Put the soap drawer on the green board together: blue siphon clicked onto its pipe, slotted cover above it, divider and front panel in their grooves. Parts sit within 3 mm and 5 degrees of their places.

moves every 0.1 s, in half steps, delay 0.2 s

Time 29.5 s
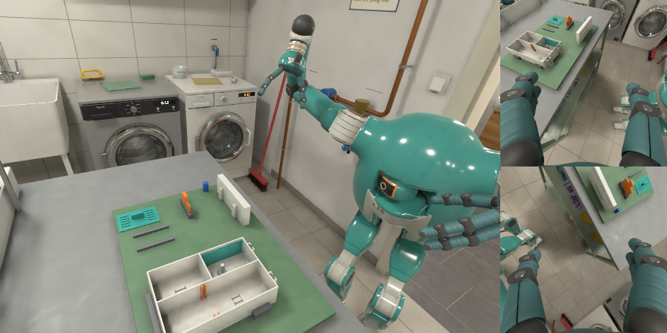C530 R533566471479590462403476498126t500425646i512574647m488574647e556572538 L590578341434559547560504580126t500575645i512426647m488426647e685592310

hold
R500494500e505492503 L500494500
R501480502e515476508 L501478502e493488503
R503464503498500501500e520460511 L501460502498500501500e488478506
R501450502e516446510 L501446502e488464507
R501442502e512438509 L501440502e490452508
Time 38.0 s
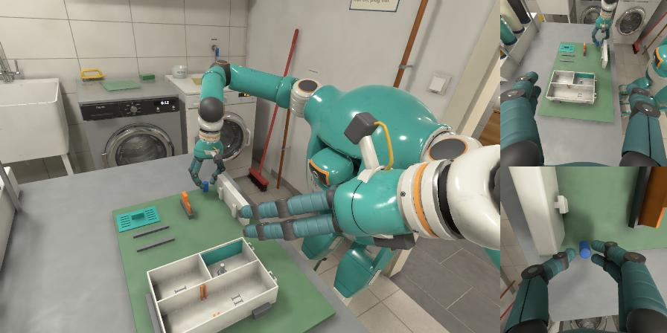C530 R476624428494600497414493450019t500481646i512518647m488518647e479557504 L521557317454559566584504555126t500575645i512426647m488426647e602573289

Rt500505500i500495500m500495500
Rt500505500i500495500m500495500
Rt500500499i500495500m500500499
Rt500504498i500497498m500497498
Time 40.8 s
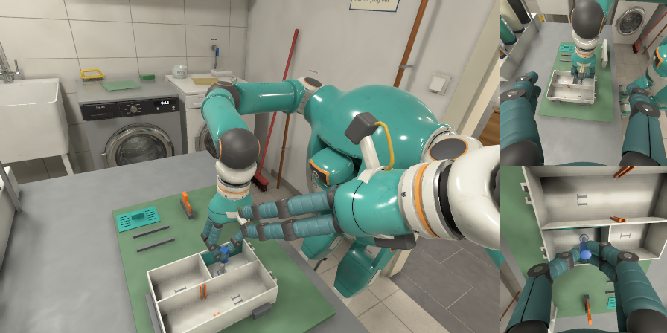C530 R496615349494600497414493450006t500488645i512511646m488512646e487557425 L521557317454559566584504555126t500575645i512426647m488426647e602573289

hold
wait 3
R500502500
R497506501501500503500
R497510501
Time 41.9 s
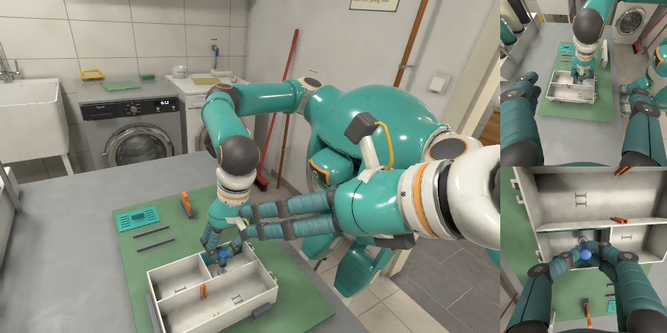C530 R496617349492600496414492450006t500488645i512511646m488512646e487558425 L521557317454559566584504555126t500575645i512426647m488426647e602573289

R500504500
hold
hold
hold
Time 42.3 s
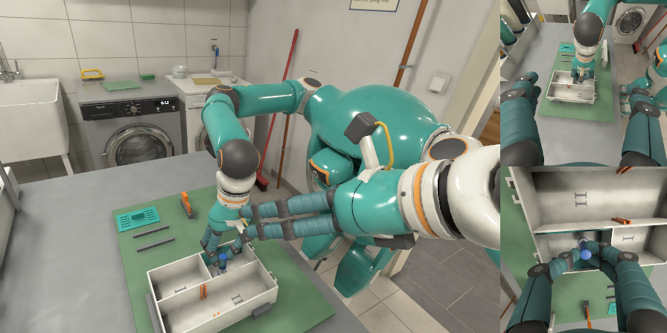C530 R496619349492600496414492450006t500488645i512511646m488512646e487559425 L521557317454559566584504555126t500575645i512426647m488426647e602573289

R500512500t500514493i500489495m500488495
R500524500t500521489i500484492m500482492
R500528500t500522488i500483491m500481491
R500524500i500483492
R500522500
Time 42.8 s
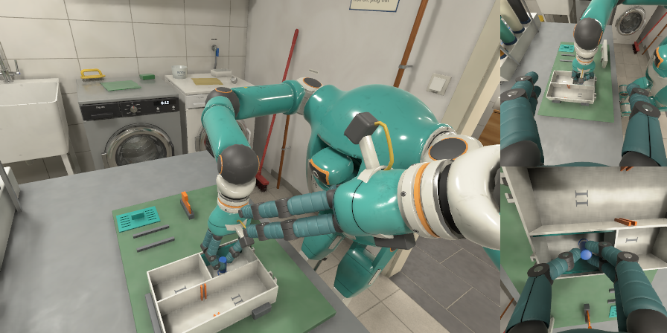C530 R496623349493600497414492450005t500489645i512510646m488512646e487561425 L521557317454559566583504555126t500575645i512426647m488426647e602573289

R500526500
R500526500
hold
R500524500
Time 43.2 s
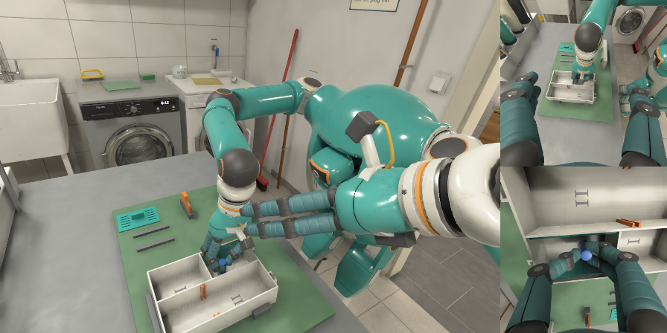C530 R496623349492600496414491450004t500489644i512510645m488512645e487562425 L521557317454559566584504555126t500575645i512426647m488426647e602573289

hold
R500522500503500499500t500516492i500488495m500486495
R500512500t500506498i500496499m500495499
R500502500t500499500i500501500m500501500
R500500500t500498500i500502500m500502500
R500502500t500498500i500502500m500502500
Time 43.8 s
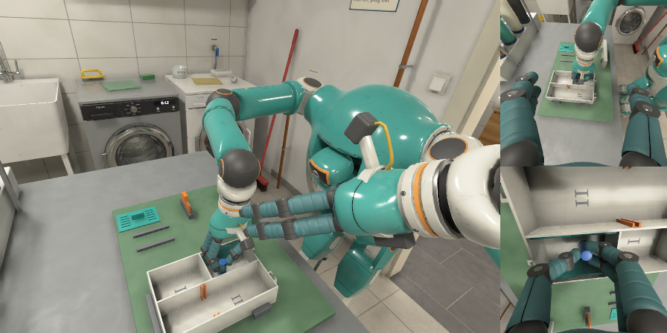C530 R496623349492600496414491450006t500489644i512511646m488513646e487561424 L521557317454559566583504555126t500575645i512426647m488426647e602573289

hold
Rm500501500
hold
R500498500
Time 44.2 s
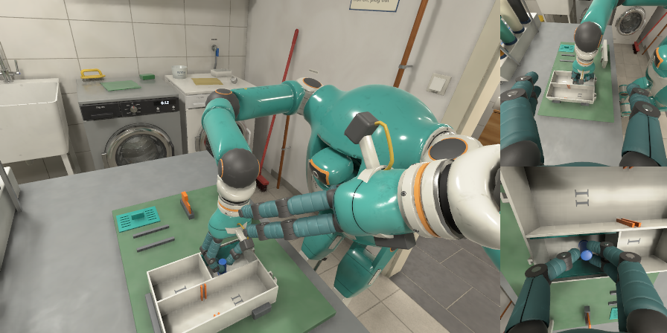C530 R496623349492600497414492450010t500486644i512513646m488515646e487561424 L521556317454559566583504555126t500575645i512426647m488426647e602573289

R496484503500502500500
R489464508498508499500
R465450523493526501500m500499500
R441448540490544502500t500499500i500502500
R424466552488554503500t500498500m500500501
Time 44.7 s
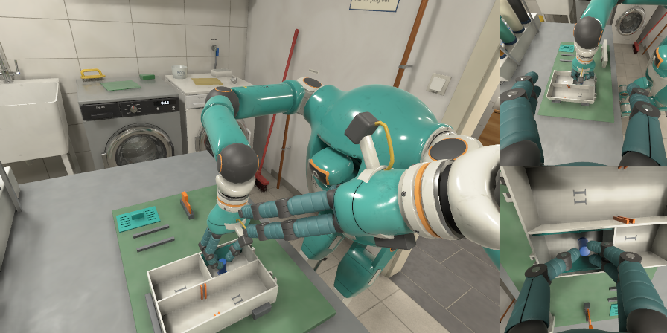C530 R494618351492600496411491454011t500486644i512513646m488515646e485558428 L521556317454559566583504555126t500575645i512426647m488426647e602573289

R418486556486560502500t500497501i500503501m500501501
R415500557486562502500
R415502557486562502500m500501500e474496572
R414504559486562502500
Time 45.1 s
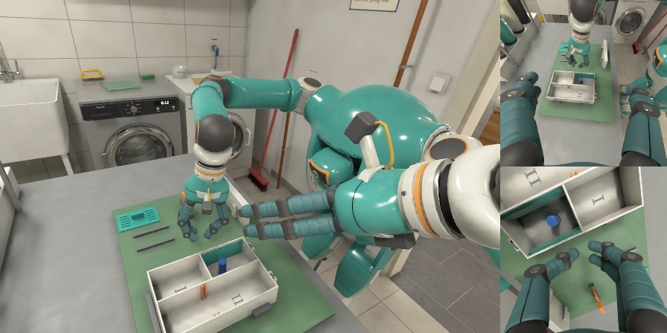C530 R477612362487599491401487496014t500484645i512515646m488516647e477556443 L521557317454559566583504555126t500575645i512426647m488426647e602573289

R415502557485562504500t500499500
R415504557485562504500
R415504557486562502500
R418504556486560502500
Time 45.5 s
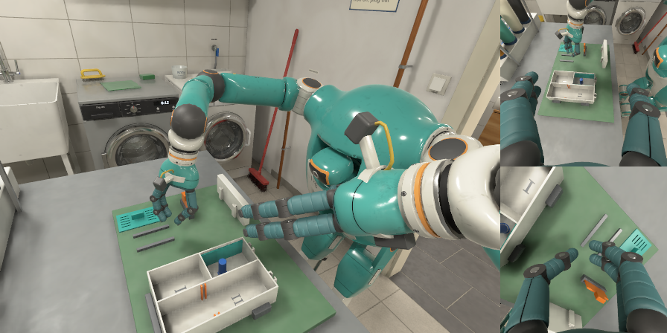C530 R459612374480597487410487542016t500483645i512516647m488516647e473556458 L521557317454559566583504555126t500575645i512426647m488426647e602573289

R419506554487558505500
R428512548488552503500
R441520540490544502500
R464524525495528502500
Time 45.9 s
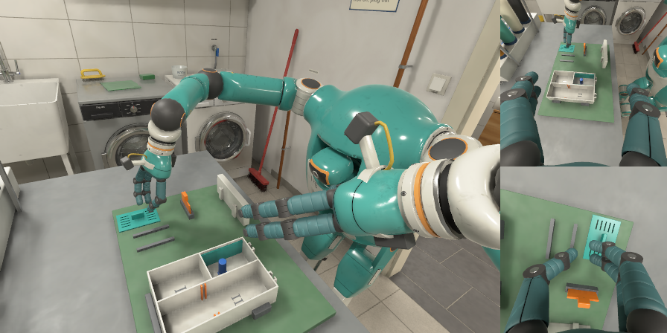C530 R441613386472595488438491578016t500482645i512516647m488516647e472557467 L521557317454559566583504555126t500575645i512426647m488426647e602573289

R483526512497512501500
R496516503
hold
hold
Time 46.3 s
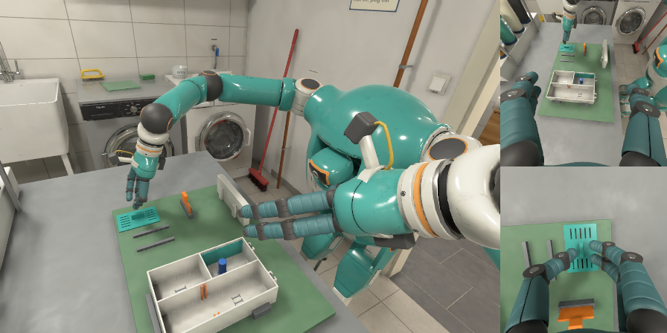C530 R434618391470595490453495588016t500482645i512516647m488516647e472560469 L521557317454559566583504555126t500575645i512426647m488426647e602573289

hold
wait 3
R501510498502502501500
R502520496501502503500
R502532496501500503500
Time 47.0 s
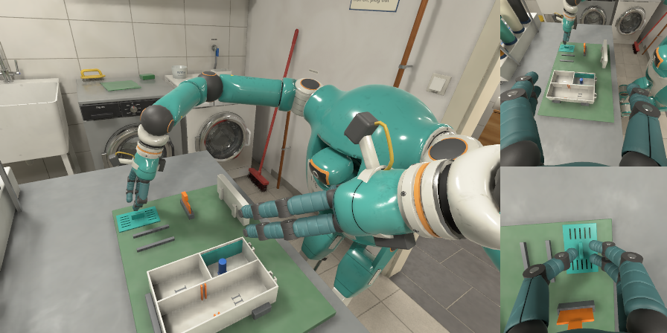C530 R434619391469595490453494588016t500482645i512516647m488516647e472560468 L521557317454559566584504555126t500575645i512426647m488426647e602573289

R504536497501500503500
R504530497
R501520498
R500510500
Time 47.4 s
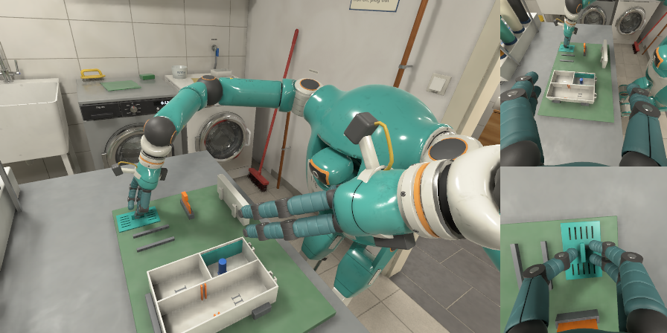C530 R434626390467594491454493588016t500482645i512516647m488516647e472563467 L521557317454559566584504555126t500575645i512426647m488426647e602573289

hold
R500500500
hold
Rt500504500i500495500m500496500
R500502500t500505500m500495500
Ri500494500m500495500
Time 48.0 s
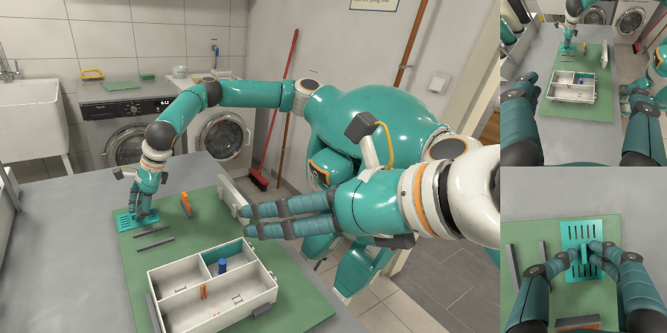C530 R434627390467594491454493588016t500482645i512516647m488516647e472564467 L521557317454559566583504555126t500575645i512426647m488426647e602573289

Rt500505500i500494500m500495500
Rt500505500i500494500m500495500
Rt500500501i500499500m500495500
Rt500501500i500497499m500499500
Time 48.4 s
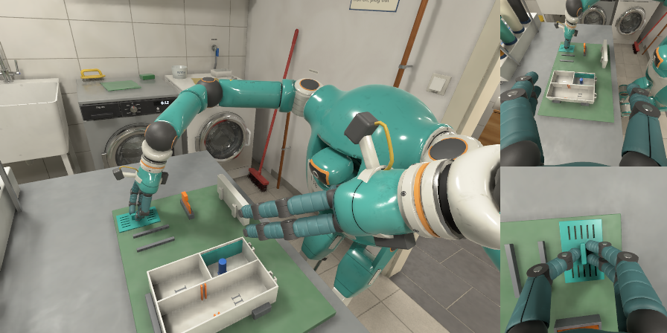C530 R434627390467594491454493588006t500488646i512510647m488511647e472564467 L521557317454559566584504555126t500575645i512426647m488426647e602573289

Rt500506497i500494497m500496498
Rt500512495i500490496m500493497
Rt500514493i500488495m500490495
R501500498
R510492494
R522480486t500513494
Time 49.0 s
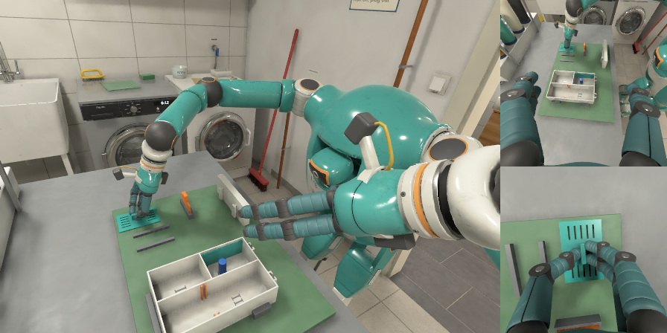C530 R434627390467594491454493588003t500489645i512509647m488509646e472564467 L521557317454559566584504555126t500575645i512426647m488426647e602573289

R547472472
R569470458
R582470450
R584472449501500498500e506480454
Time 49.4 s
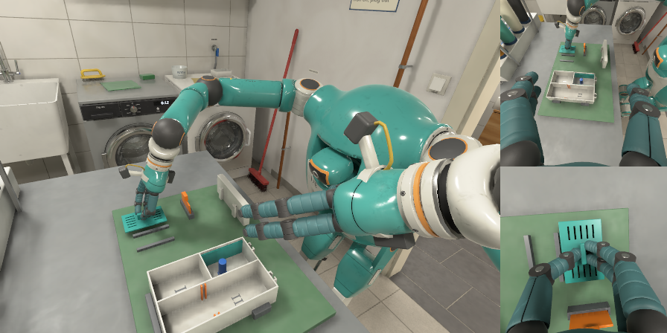C530 R444622384467594491454493588003t500489645i512509647m488509646e472562463 L521557317454559566584504555126t500575645i512426647m488426647e602573289

R584476449e509480449
R584476449
R585474448500498500500
R587476449
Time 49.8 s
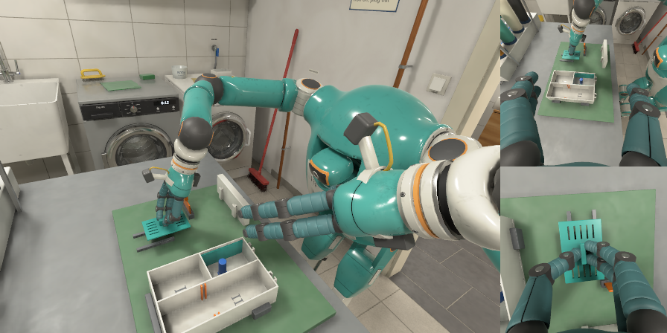C530 R462616373468594491454492588003t500489645i512509647m488509646e474558453 L521557317454559566584504555126t500575645i512426647m488426647e602573289

R587478449
R585478448
R585480448499500497500
R584484449
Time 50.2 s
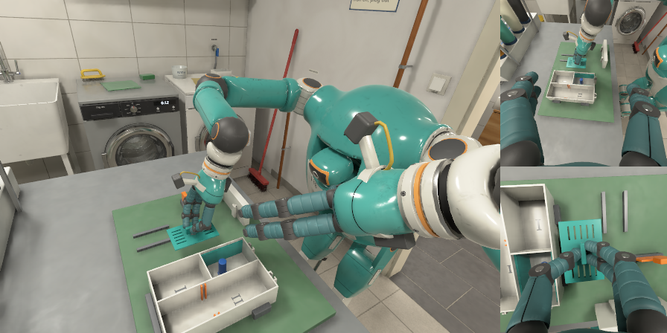C530 R481611362467594491453492588003t500489645i512509647m488509646e479555439 L521557317454559566584504555126t500575645i512426647m488426647e602573289

R574496456
R562506463
R535518479
R512522493
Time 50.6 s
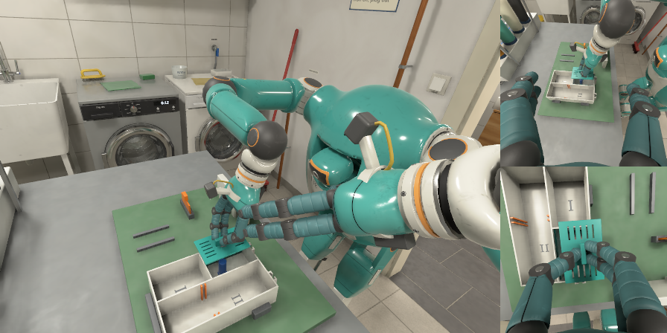C530 R497610352468594491453493588003t500489645i512509647m488509646e486554426 L521557317454559566584504555126t500575645i512426647m488426647e602573289

R501516498
R500506500
R500500500500498500500
hold
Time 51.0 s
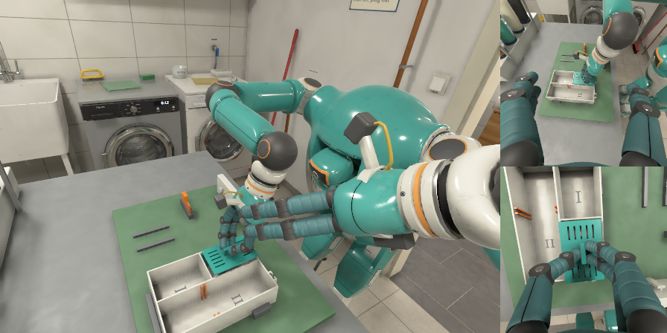C530 R499613351468594490453493588003t500489645i512509647m488509646e487556425 L521557317454559566584504555126t500575645i512426647m488426647e602573289

hold
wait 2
R499502502499502502500
R495504502
R495506502497502501500
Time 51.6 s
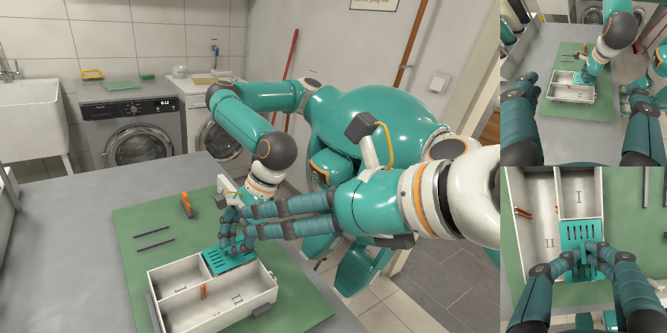C530 R499613351468594490452493588003t500489645i512509647m488509646e487556425 L521557317454559566583504555126t500575645i512426647m488426647e602573289

R497508501
R500508500
R500508500
R500508500
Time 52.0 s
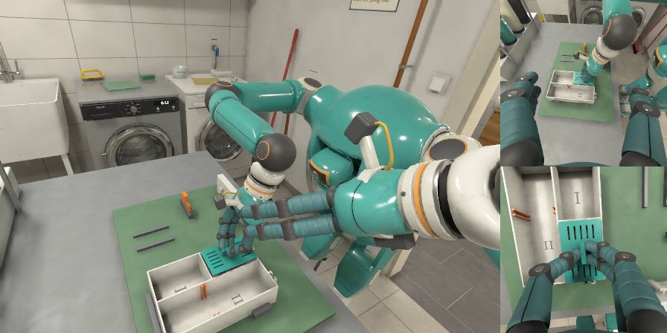C530 R498615352468594489454494588003t500489645i512509647m488509646e486557425 L521557317454559566583504555126t500575645i512426647m488426647e602573289

R500508500
R500506500
hold
hold
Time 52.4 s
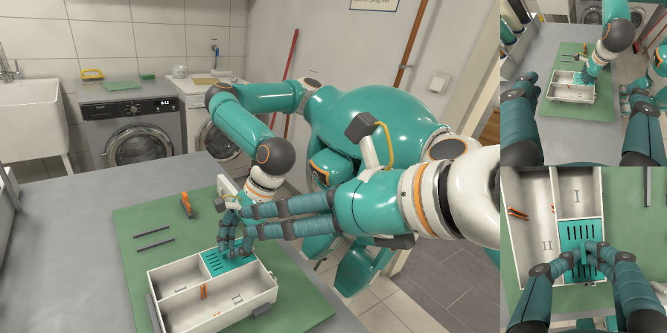C530 R498616351467594489454494588003t500489645i512509647m488509646e486558425 L521557317454559566583504555126t500575645i512426647m488426647e602573289

Rt500507498i500494498m500495499
R500500500t500499500i500499500m500499500
Rt500499500i500502500m500502500
Rt500497500i500503500m500503500
Rt500497500i500504500m500504500
R500498500t500492500i500510500m500509500
R498484504500496500500t500487500i500514500m500517500
R492468512499490502500i500512499m500515500
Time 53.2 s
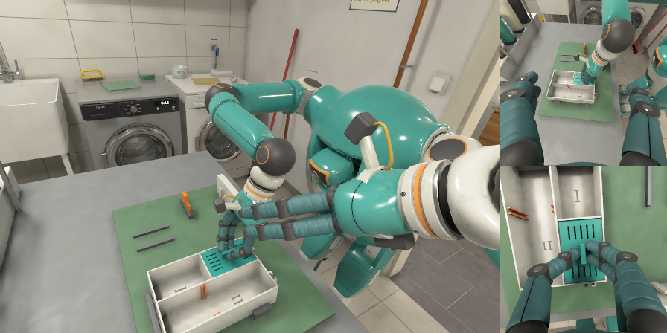C530 R498616351467594489454494588010t500485646i512512647m488512646e486558425 L521557317454559566584504555126t500575645i512426647m488426647e602573289

R479460534499472502500m500508500
R467464555497454501500
R458478569497444501500
R456490572497440501500
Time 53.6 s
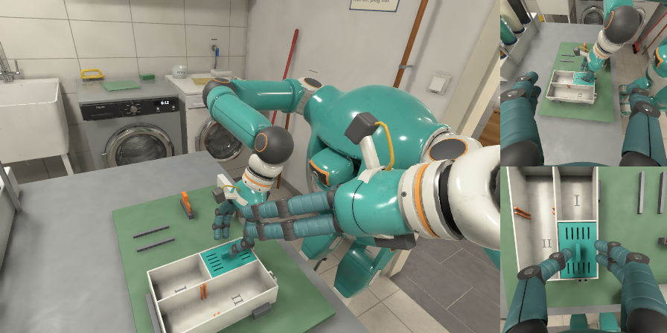C530 R495609356469594484441494580035t500473646i512525646m488526646e480554436 L521557317454559566583504555126t500575645i512426647m488426647e602573289

R456496572497440501500
R456496572497440501500
R456498572497438501500
R455500571497438501500
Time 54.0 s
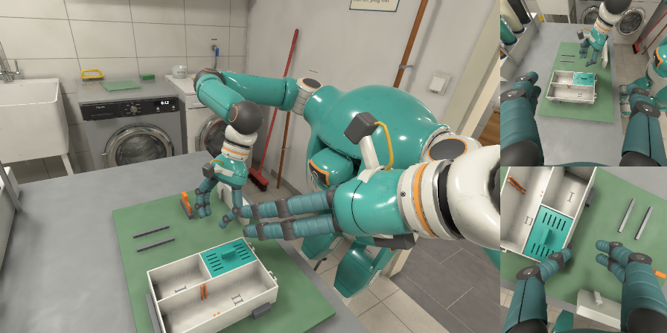C530 R486607372478593469412495547036t500473646i512525646m488526646e472555463 L521557317454559566583504555126t500575645i512426647m488426647e602573289

R455500571497440501500
R455500571496438503500
R455500570496438503500
R456500568497442501500
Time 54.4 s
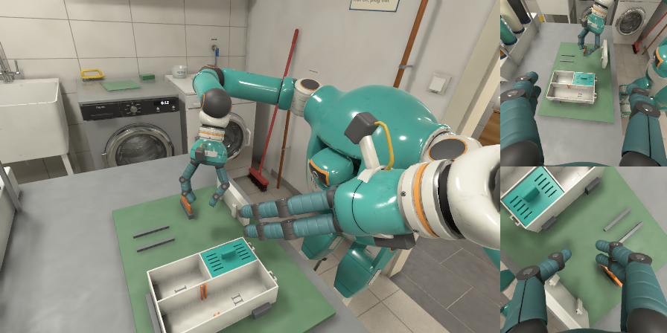C530 R477607387494592460400495504036t500473646i512525646m488526646e473557487 L521557317454559566583504555126t500575645i512426647m488426647e602573289

R463502558499448502500e514502549
R469508547499456502500e511498532
R479512530499472502500e507504519
R490516517499484502500
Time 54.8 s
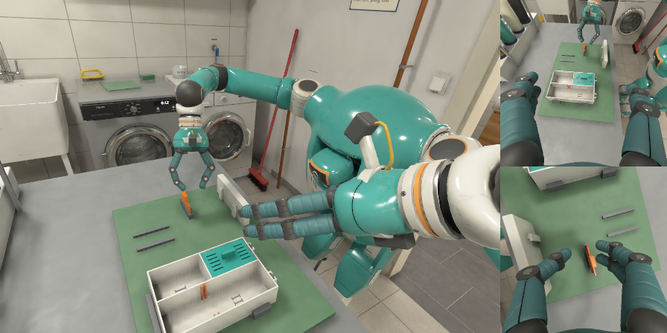C530 R469607401510591459407494463036t500473646i512525646m488526646e476558499 L521556317454559566583504555126t500575645i512426647m488426647e602573289

R497510507
R499502502500498500500
hold
hold
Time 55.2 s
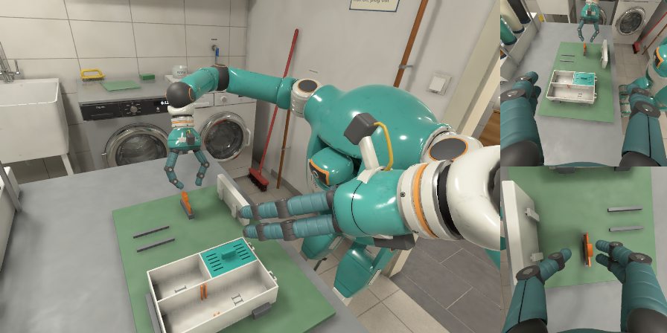C530 R467609404514590459412493454036t500473646i512525646m488526646e477559500 L521557317454559566584504555126t500575645i512426647m488426647e602573289

hold
R495508493503500499500t500506499i500496500m500496500
R488518488506498496500
R488530488506498496500t500506500i500496500m500496500
R491536491505500498500t500504500i500496500m500496500
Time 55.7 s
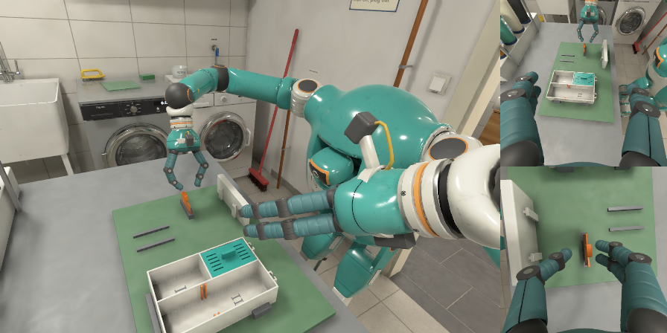C530 R466611403516591461412495453030t500477645i512523646m488524646e476560497 L521557317454559566583504555126t500575645i512426647m488426647e602573289

R495532497i500496500m500496500
R498522499i500499500m500499500
Rt500506498i500496499m500496499
R500504500t500501500i500499500m500499500
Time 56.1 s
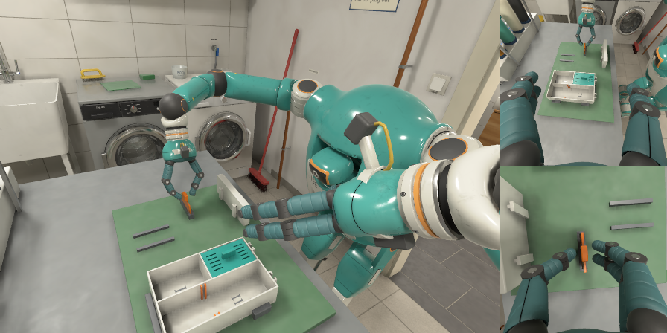C530 R464618402517592464412497453022t500480645i512519646m488520646e475563495 L521557317454559566584504555126t500575645i512426647m488426647e602573289

Rt500504499i500496499m500497499
Rt500498501i500500501m500500501
Rt500502501i500497501m500497501
R500500500t500503501i500497501m500497501
R500502500i500495500m500495500
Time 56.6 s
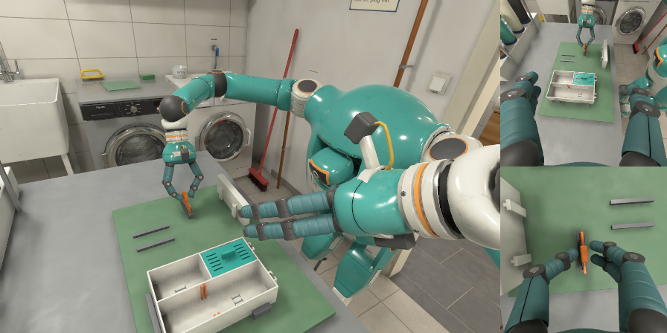C530 R464618402517592464412497453018t500483645i512517647m488518646e475563495 L521557317454559566583504555126t500575645i512426647m488426647e602573289

Rt500505500i500494500m500494500
Rt500505500i500494500m500495500
Rt500505500i500495500m500495500
Rt500500499i500500499m500497500
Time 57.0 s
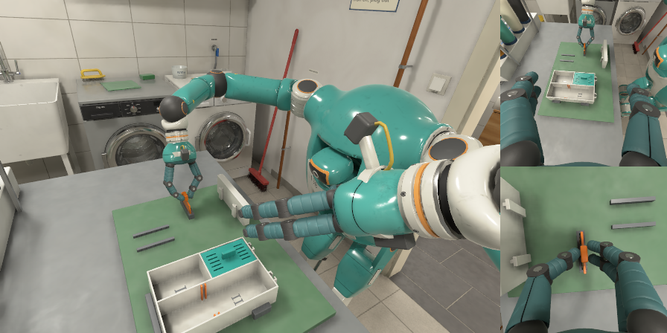C530 R464618402517592464412497453008t500487646i512512647m488512647e475563495 L521557317454559566583504555126t500575645i512426647m488426647e602573289

Rt500507497i500494497m500495498
Rt500513493i500489495m500490495
Rt500518491i500486494m500487494
R500496500
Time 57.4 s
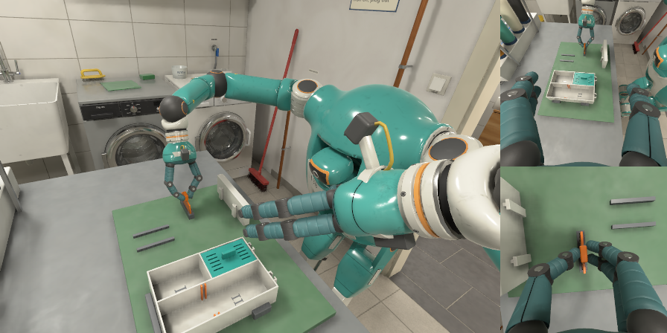C530 R464618402517592464412497453006t500488645i512511646m488511647e475563495 L521557317454559566583504555126t500575645i512426647m488426647e602573289

R501484498
R502466492
R507444477
R516430457
